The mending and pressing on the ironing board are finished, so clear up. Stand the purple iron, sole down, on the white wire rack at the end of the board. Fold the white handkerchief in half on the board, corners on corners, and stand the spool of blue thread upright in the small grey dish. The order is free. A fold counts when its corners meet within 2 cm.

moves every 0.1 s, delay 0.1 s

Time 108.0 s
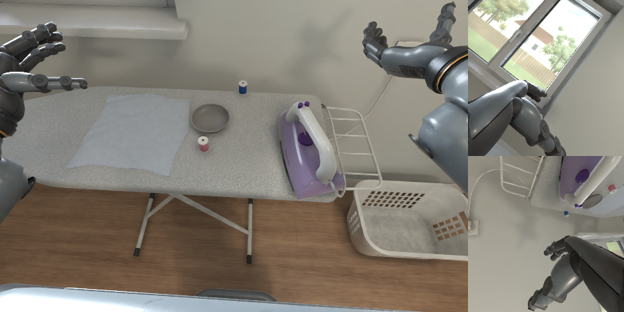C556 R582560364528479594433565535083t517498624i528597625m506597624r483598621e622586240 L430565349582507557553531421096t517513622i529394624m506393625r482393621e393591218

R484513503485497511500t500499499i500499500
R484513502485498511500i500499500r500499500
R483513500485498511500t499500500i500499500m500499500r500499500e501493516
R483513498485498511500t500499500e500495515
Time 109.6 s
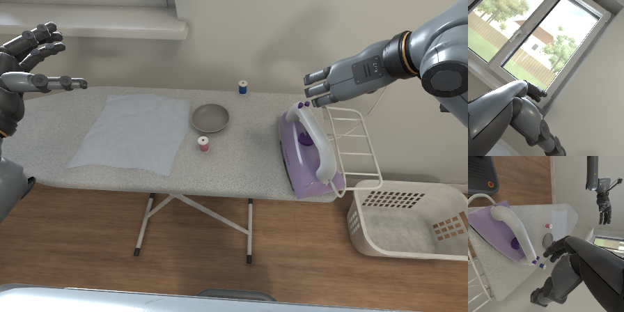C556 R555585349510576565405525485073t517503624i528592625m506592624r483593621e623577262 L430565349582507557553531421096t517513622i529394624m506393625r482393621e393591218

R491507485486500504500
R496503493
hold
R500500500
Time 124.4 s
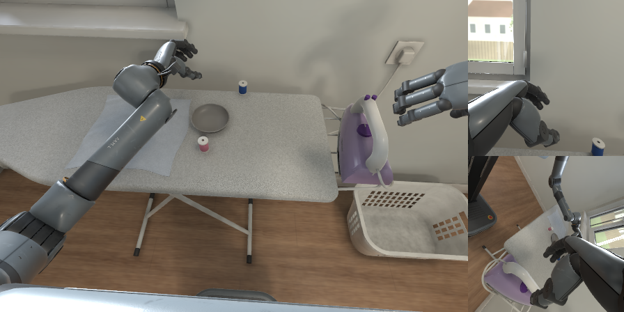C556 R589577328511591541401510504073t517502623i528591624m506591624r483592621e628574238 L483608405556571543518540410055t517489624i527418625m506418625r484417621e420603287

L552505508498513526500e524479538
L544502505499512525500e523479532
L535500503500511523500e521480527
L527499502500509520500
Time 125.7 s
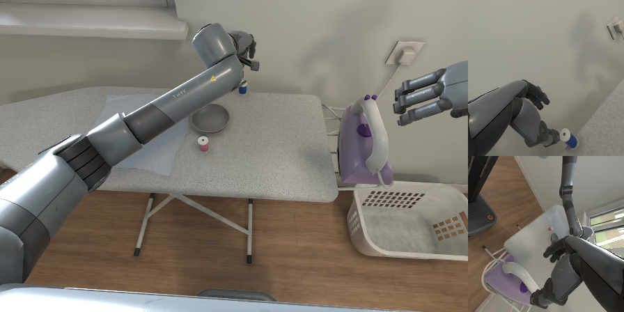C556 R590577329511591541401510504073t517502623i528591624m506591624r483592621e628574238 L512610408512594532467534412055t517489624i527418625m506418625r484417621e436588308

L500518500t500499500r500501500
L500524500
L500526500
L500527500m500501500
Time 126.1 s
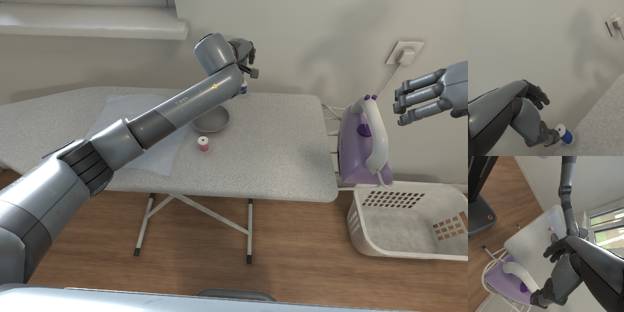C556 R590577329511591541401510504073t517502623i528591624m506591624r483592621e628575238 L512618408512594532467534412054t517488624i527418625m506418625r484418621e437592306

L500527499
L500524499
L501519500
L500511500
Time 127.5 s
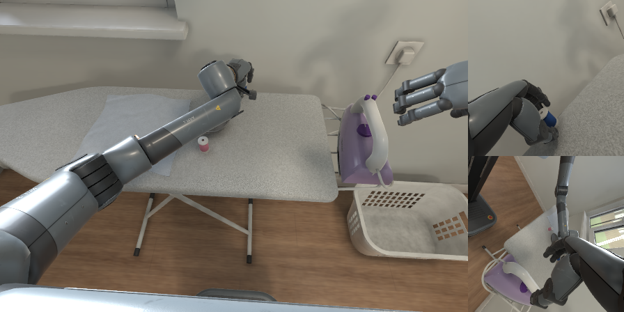C556 R590577329511591541401510504073t517502623i528591624m506591624r483592621e628575238 L512631408512594532467534412041t517483624i526425625m506426625r485425621e439595303

Lt500496500i500505500m500505500r500505500
Lt500496500i500505500m500505500r500505500
Lt500495500i500505500m500505500r500505500
Lt500495500i500505500m500505500r500505500
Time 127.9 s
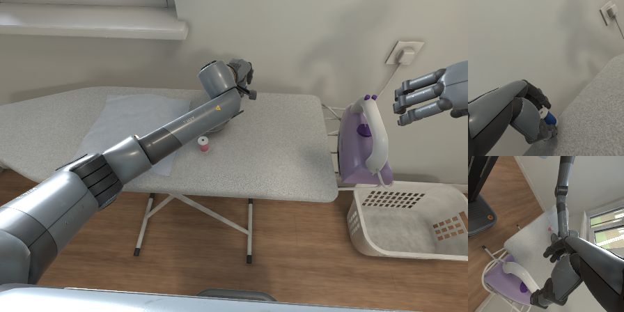C556 R590577329511591541401510504073t517502623i528591624m506591624r483592621e628574238 L512631408512594532467534412032t517479624i526430625m506431625r485430621e439595303

Lt500495500i500505500m500505500r500505500
Lt500495500i500505500m500505500r500505500
Lt500495500i500505500m500505500r500505500
Lt500494500i500505500m500505500r500505500
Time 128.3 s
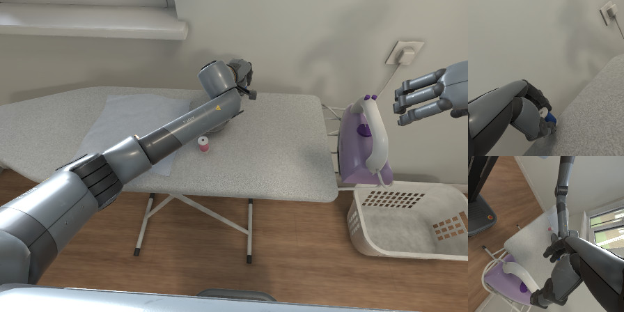C556 R590577329511591541401510504073t517502623i528591624m506591624r483592621e628574238 L512631408512594532467534412019t517472624i525437625m506438625r486437621e439595303

Lt500494500i499505500m500505500r500505500
Lt500494500i499506500m500506500r500506500
Lt500498499i500501499m500501499r501506500
Lt500494498i500502499m500501499
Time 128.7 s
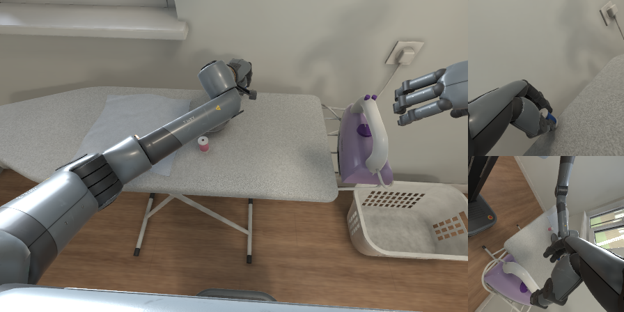C556 R590577329511591541401510504073t517502623i528591624m506591624r483592621e628575238 L512631408512594532467534412012t517470625i525441625m506441625r487444621e439595303

Lt501489496i500503498m500502498
Lt501488496i500505498
L500499500t500493498i500503499
L500493500m500505499r500501500
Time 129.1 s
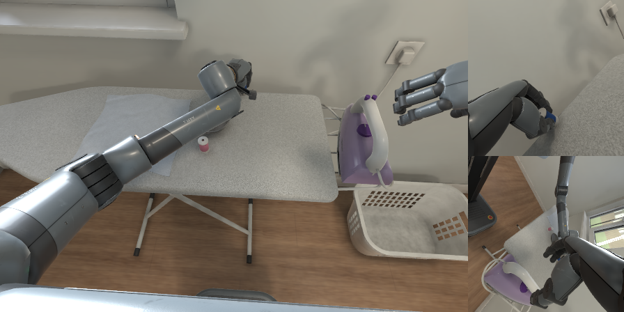C556 R590577328511591540401510504073t517502623i528591624m506591624r483592621e628575238 L512631408512594532467534412009t518466623i524443624m506440625r487446621e439595303

L500486500m500505498
L500480500
L499479500
L499481500
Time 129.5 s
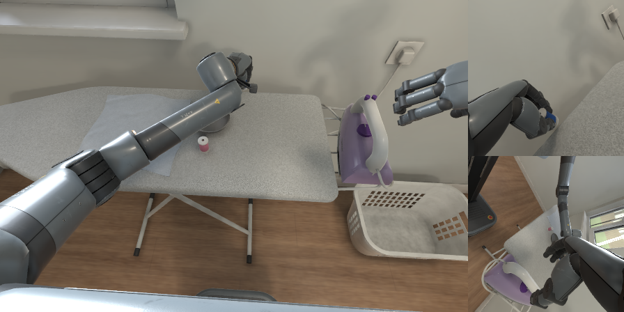C556 R590577329511591540401510504073t517502623i528591624m506591624r483592621e628574238 L512624408512594532467534412009t517467623i524443624m506440625r487447621e438593305

L500485499
L500492500e497495503
hold
L500500500
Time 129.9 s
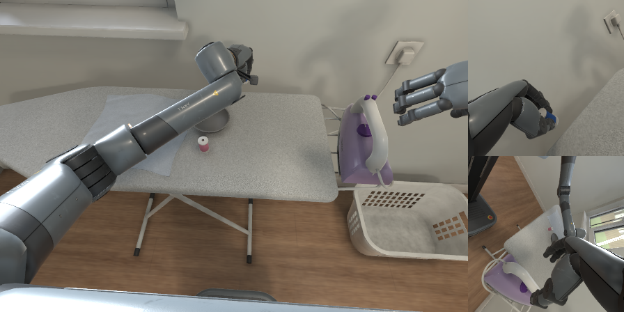C556 R590577329511591541401510504073t517502623i528591624m506591624r483592621e628575238 L512620408512594532467534412009t517467623i524443624m506440625r487447621e437592306

hold
L499500498
L493498491498500501500
L485496483496499502500
L477493474493498502500
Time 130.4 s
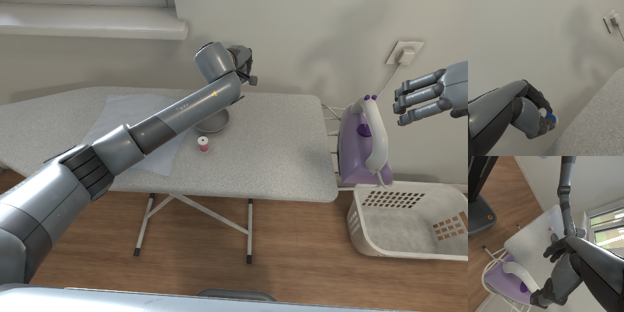C556 R590577328511591540401510504073t517502623i528591624m506591624r483592621e627575238 L511619407512594531467533412009t517467623i524443624m506440625r487447621e435592305

L472492466491498503500t500493498
L468491462490498504500t500492498i500502499m500505498
L467491461489498504500t500491497i500503499e466496487
L469493463490499503500
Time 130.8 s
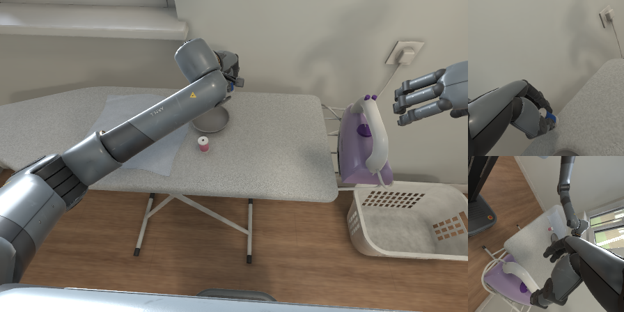C556 R590577329511591540401510504073t517502623i528591624m506591624r483592621e628575238 L497616391506598518468519407009t517467623i524443624m506440625r487447621e420592299

L473496467491499503500
L482507478493499502500t500491498
L490517488496499501500
L496523495
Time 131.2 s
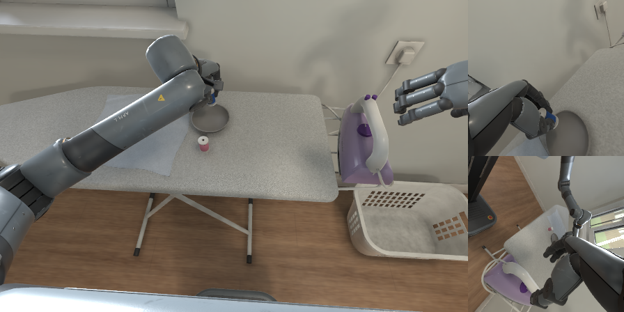C556 R590577329511591541401510504073t517502623i528591624m506591624r483592621e628574238 L488617379503600508469508405009t517467623i524443624m506440625r487447621e412593293

L499521499499500501500
L500517500
L500512500
L500507500
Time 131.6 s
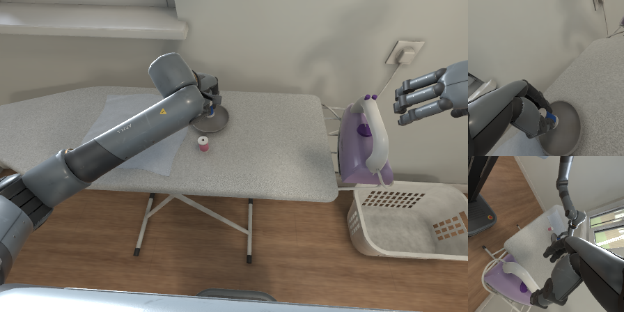C556 R590577328511591540401510504073t517502623i528591624m506591624r483592621e628574238 L487625378502600506470507405009t517467623i524443624m506440625r487447621e412595291

hold
hold
hold
hold
hold
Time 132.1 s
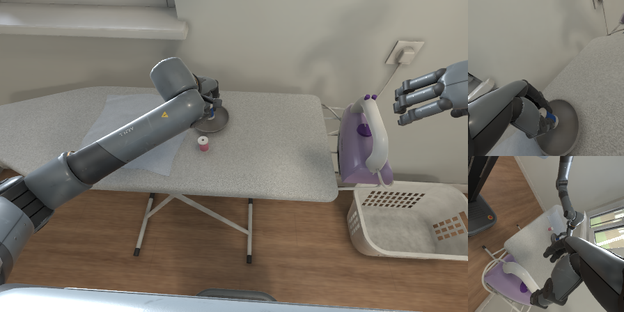C556 R590577329511591541401510504073t517502623i528591624m506591624r483592621e628574238 L487626378502600506470507405008t517467623i524444624m506440625r487447621e413595291

Rt500498501i500503501m500501501r500498500
R500500500t500494500i500505501m500505501r501484497
Rt500489499i501511500m500510500r503457480
Rt500488498i501509499m500513500r503453460
Rt500490498m500511499r502467451
Ri500505499
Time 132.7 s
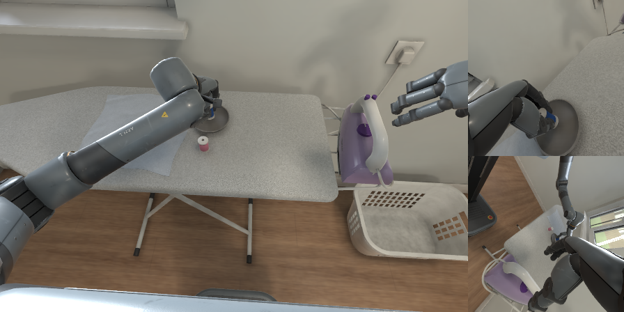C556 R590577328511591541401510504096t517490623i529602624m506603625r487546593e628574238 L487626378502600506470507405008t517467623i524444624m506440625r487447621e412595291

Rm500503500
Rr500499495
hold
Rr500500499 Lt500493498i500502500
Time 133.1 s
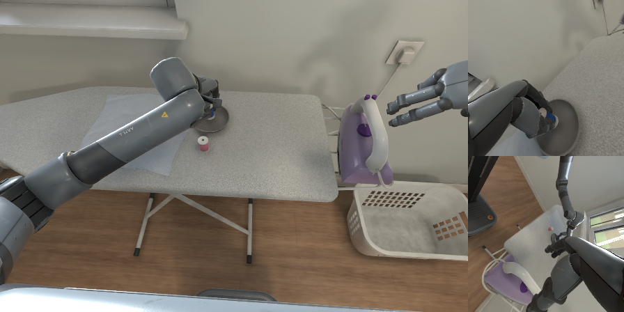C556 R590577328511591541401510504096t516487622i529606623m506607625r487540567e628574238 L487626378502600506470507405008t517467623i524444624m506440625r487447621e413595291

Lt500498500i500501500m500502500
Lt500501500i500499500m500499500
Lt500501500i500498500m500498500r500498500
Lt500501500i500497500m500498500r500497500
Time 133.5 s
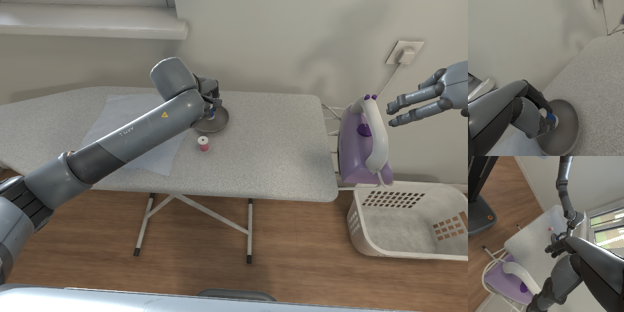C556 R590577328511591541401510504096t516487622i529606623m506607625r487540567e628574238 L487626378502600506470507405011t517468624i524443624m506440625r487447621e412595291

Lt500502500i500497500m500497500r500496500
Lt500506500i501494500m500494500r499493500
Lt500510500i501488501m500489500r499488500
Lt500514500i502483501m500487500r499484500
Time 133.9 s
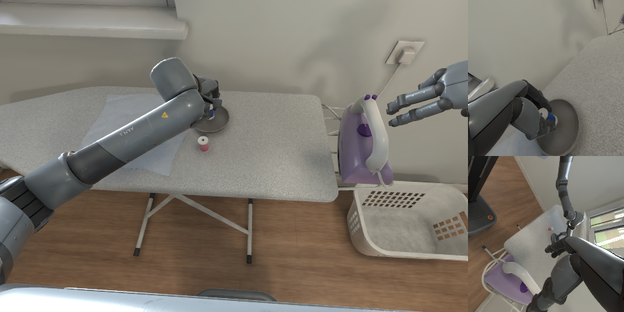C556 R590577328511591541401510504096t516487622i529606623m506607625r487540567e628574238 L487626378502600506470507405023t517474624i525436624m506433625r486439621e413595291

Lt500517500i502481501m500483500r498481500
Lt500514500i501485500m500486500r499486500
Lr499488500
Lr499492500
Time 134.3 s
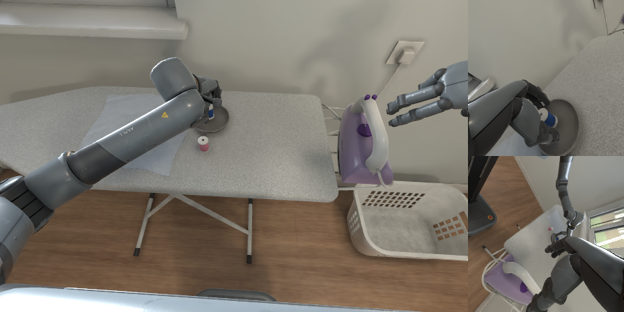C556 R590577328511591541401510504096t516487622i529606623m506607625r487540567e628574238 L487626378502600506470507405058t517490624i527417625m506416625r484420621e413595291

hold
hold
hold
R499501500t500502501i500498501m500498500 L500498500
R493504503499503502500t500501501i500499501m500499500 L500489500
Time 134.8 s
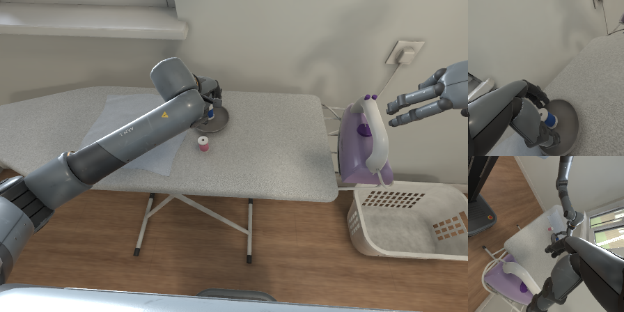C556 R590577328511591541401510504096t516487622i529606623m506607625r487540567e628574238 L487626378502600506470507405060t517492624i527415625m506415625r484415621e413595291

R485508506497506503500t500503501i500498501m500497500 L499477499
R477513509494509504500 L493467498
R471517511492512506500t500503501i500497501 L484465496499501500500r500501500
R467518512492513507500t500504501i500496501 L469483492496502499500t500496500i500503500m500502500e477487491
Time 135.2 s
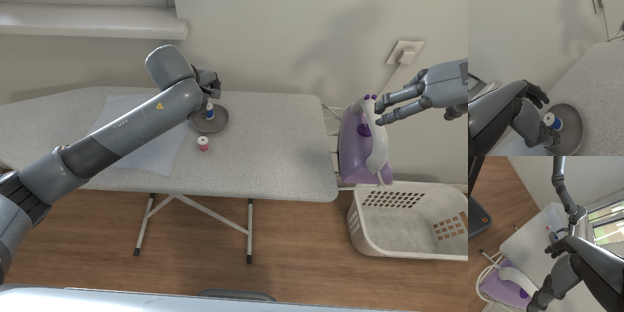C556 R582582331510594533401505514096t517489623i529604624m506605625r487540567e628573241 L485615377502600506469507405060t517492624i527415625m506415625r484415621e409591293

R464518512492514507500t500508502i500495501m500498500r500500498 L456504489495503499500t500498500i500502500r500502500e469490478
R459518513492514506500t500502501i500498500m500496500r500499500 L450514486495503499500t500497500
R456518513492513505500t500505501i500498500m500497500r500500499 L450515485495503499500t500494499i500504500m500503499r500502500
R454518512492512504500t500500499r500500501e492507531 L450514484496504500500t500499500i500501500m500501500
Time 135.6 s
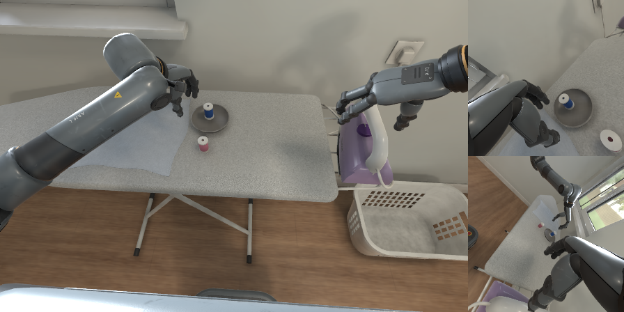C556 R566590337506598518406500534090t517495624i528599625m506602625r487540566e627572251 L466616372504600500466501406056t517489624i527417625m506416625r484416621e396588281

R452517511492512504500i500496500m500495500 L450512483497504500500t500496500i500504500m500502500r500502500
R450516510493512504500i500496500 L451509481497504500500t500501500i500499500
R449515508493512504500t500503500m500495500 L451506479497504500500t500499500i500501500m500502500r500502500
R448514506494511502500t500502499i500497500m500495500 L451503478498504500500
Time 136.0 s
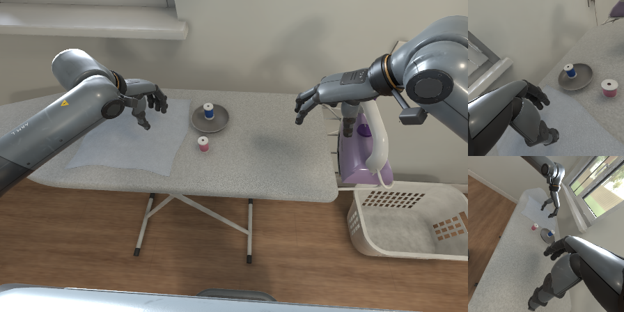C556 R545598341503600504413500550083t517496624i528595625m506597625r487540567e621577266 L445621364504600495460497408050t517486624i527420625m506419625r484418621e385581266

R448513505495510501500t500504500i500497500m500495500 L450501478499504500500i500501500m500502500r500502500
R448512504496510501500t500504500i500497500m500495500 L451498477499505501500t500496500i500502500
R447512502496510501500t500504500i500497500m500495500 L452495477500505501500t500498500m500502500r500502500
R447511500496510500500t500504500i500497500m500495500 L453495476500506501500t500497500i500502500
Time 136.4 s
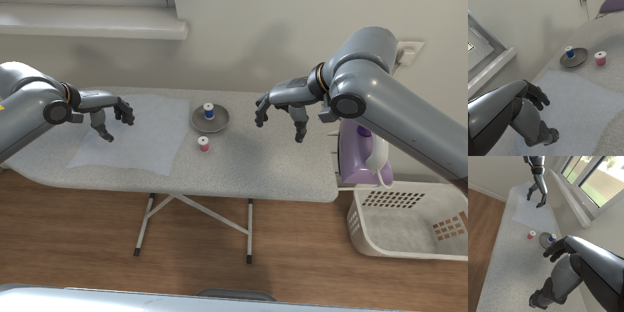C556 R523604343502600495422504562075t517500624i528592625m506592625r487540567e609584281 L423621355503600494454496411048t517485624i526421625m506420625r484420621e378570251

R448509498497510499500t500504500i500497500m500495500 L453497475500506502500t500499500m500502500r500502500
R448508497499510499500t500504500i500497500m500496500 L455501476501506503500t500497500i500502500
R447508495500510499500t500504500i500497500m500495500 L458504478502507503500t499500500i500501500r500502500
R448510494500510499500t500504500i500497500 L467505482501506502500m500501500
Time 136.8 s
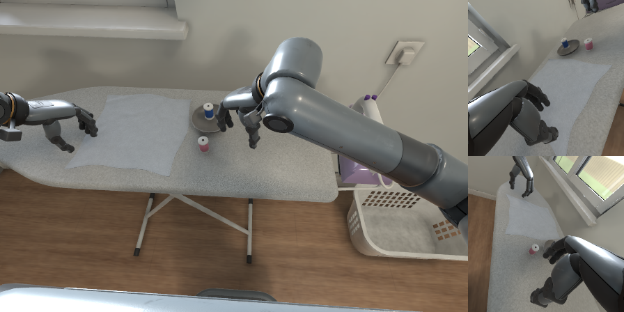C556 R500608342502599490432509573066t517505624i527588625m506586625r487540567e591588293 L404620345500600496446497416043t517483624i526423625m506422625r485422621e377568238

R449512493500509499500t500504500i500497500m500495500 L478505487500504501500t500501500
R451515492502509500500t500504500i500496500 L489503494500502501500
R452517491504509500500t500504500m500495500
R455518490505508500500t500504500i500496500
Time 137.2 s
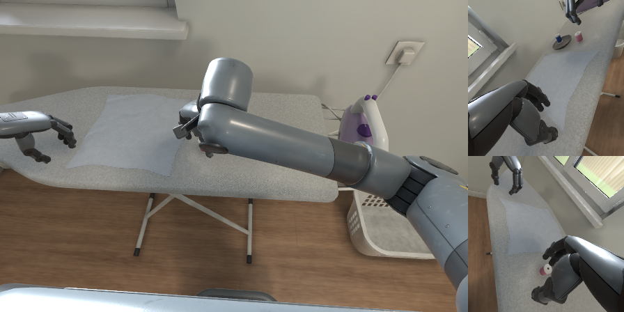C556 R481613339502599490442510581058t517509624i527585625m506581625r487540567e577590298 L395622340498600497442497419044t517483624i526423625m506423625r485423621e378569234

R460518490505507501500t500504500i500496500m500497500
R469515492504505501500t500504500i500496500
R479510494503503500500t500504500i500495500
R489505497501502500500t500504500i500498500m500497500
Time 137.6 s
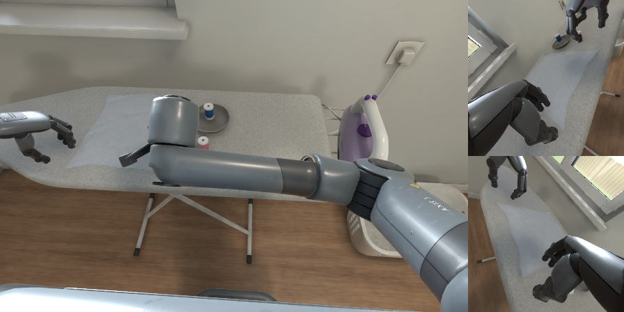C556 R462621335502600496452504587048t517514624i527580625m506577625r487540567e560593299 L395622340498600497442497419044t517483624i526423625m506423625r485423621e378569235

Rt500509499i500495499m500495499r500500497
Rt500501500i500498500m500499500r500500499
Ri500499500m500502500r500500501
Ri500501500r500500502
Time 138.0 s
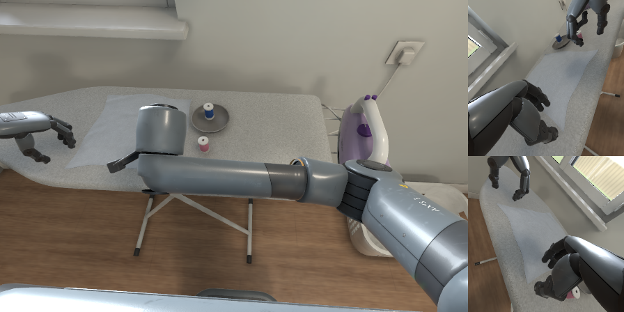C556 R460622335502600497453504588039t517519623i526576625m506574624r487540565e559593298 L395622340498600497442497419044t517483624i526423625m506423625r485423621e378569235

hold
R500505500 L500505500
R500513500 L501513500
R500520500 L501519500
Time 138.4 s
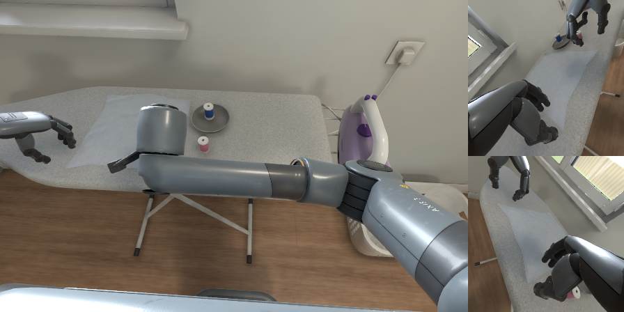C556 R460623335502600497453504588043t517517624i526577625m506577625r487540567e559594298 L395623340498600497442497419044t517483624i526423625m506423625r485423621e378569235

R500522500 L501522500
R500520500 L500520500
R500514500 L500514500
R500510500 L500510500
